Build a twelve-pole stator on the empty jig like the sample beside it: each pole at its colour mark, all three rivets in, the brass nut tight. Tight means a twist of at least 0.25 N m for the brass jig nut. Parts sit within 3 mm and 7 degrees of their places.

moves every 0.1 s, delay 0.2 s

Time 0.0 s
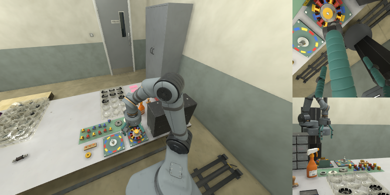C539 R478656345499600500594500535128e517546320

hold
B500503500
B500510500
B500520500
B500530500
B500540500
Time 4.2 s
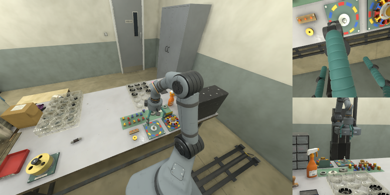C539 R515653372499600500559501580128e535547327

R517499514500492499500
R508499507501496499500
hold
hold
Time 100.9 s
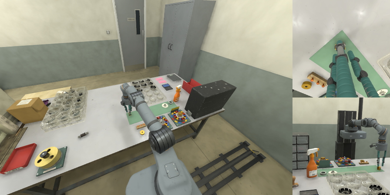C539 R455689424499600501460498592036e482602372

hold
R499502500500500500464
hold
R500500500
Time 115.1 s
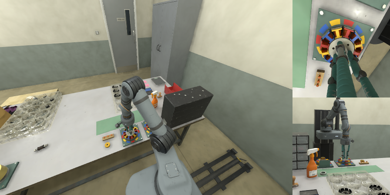C539 R463688366499600500599501483031e483562346

hold
R500501500
hold
R500501500500500500510
hold
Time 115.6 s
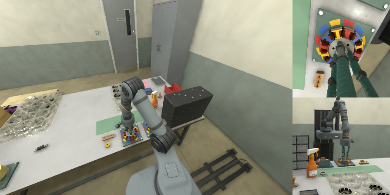C539 R463689366499600500599501483031e482563346

hold
hold
R500499500
R500493500
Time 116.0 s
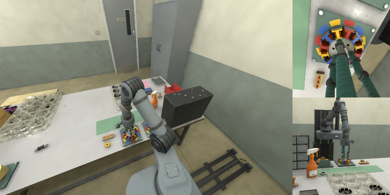C539 R463689366499600500599501483041e482563346

R499485500500501500500
R495475500500505500500
R488470499500511500483
R475479497500524500500
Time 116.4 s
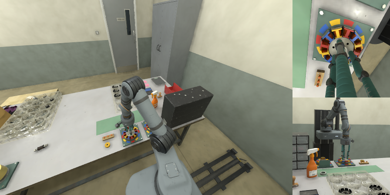C539 R463686366499600500598501483041e483561345

R462492496500537499500
R455501495499543499500
R453503495500542500500
R454508495501538500500
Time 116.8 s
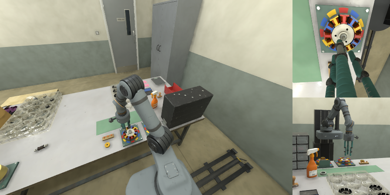C539 R453677365499600500587500451041e479558340

R456513495501532500500
R459521496501522500500
R466525497501512501500
R476521498501506501500
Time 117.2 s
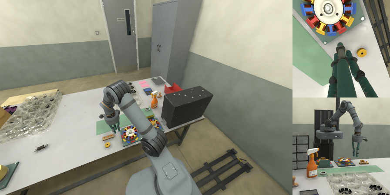C539 R434680363500600499547499412024e464564338

R485514498501503501500
R493506499
R497502500
R500500501500500501500
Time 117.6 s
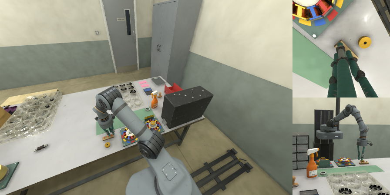C539 R423689362501600500536500407024e455573338

hold
hold
R500504500
R500508500
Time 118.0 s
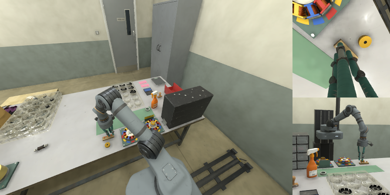C539 R422690362500600500535500406024e454573338

R500510501
R499509501
R499505501
R500502500
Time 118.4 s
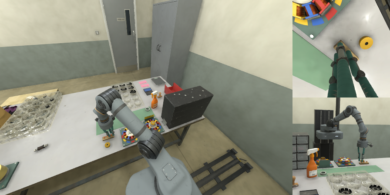C539 R422692362500600500535500407024e454575339

hold
R501500500500500500476
hold
hold
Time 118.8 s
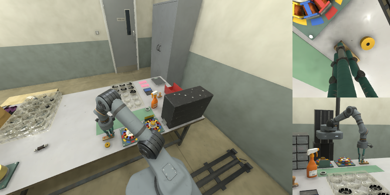C539 R422694363500600500536500407024e453576339

hold
hold
hold
hold
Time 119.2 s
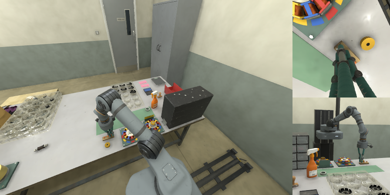C539 R422694363500600500536500407012e453576339

hold
R500496500
R500490500
R500481500
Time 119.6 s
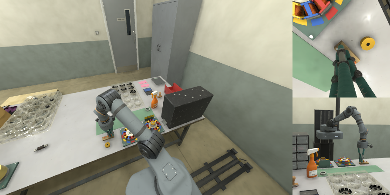C539 R422694363500600500536500407011e453576339

R501472500
R513471500e520480496
R532478499
R547487499
